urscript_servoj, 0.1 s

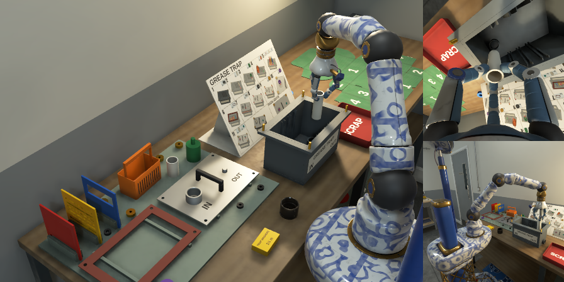R joints 50 33 9 75 -6 71 -71, 441 -381 225, 1 -3 -100, 87 50 -1, 25, tips 0 -17 146, 19 11 145, -19 11 145. Torso joints 577. Base. Camera -134 962 1057, 50 -64 -59, -79 -61 -1
servoj([0.8721, 0.5756, 0.1513, 1.3116, -0.1102, 1.2336, -1.2342])
rq_move(211)
set_thumb([0.000, -0.017, 0.146])
set_index([0.019, 0.011, 0.145])
set_middle([-0.019, 0.011, 0.145])
set_torso([0.577])
set_base([0.000, 0.000, 0.0000])

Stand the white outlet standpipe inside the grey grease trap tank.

servoj([0.8710, 0.5997, 0.1470, 1.3666, -0.1134, 1.1553, -1.2285])
rq_move(237)
set_thumb([0.000, 0.002, 0.135])
set_index([-0.009, -0.003, 0.128])
set_middle([0.009, -0.004, 0.127])
set_base([0.000, 0.000, 0.0001])
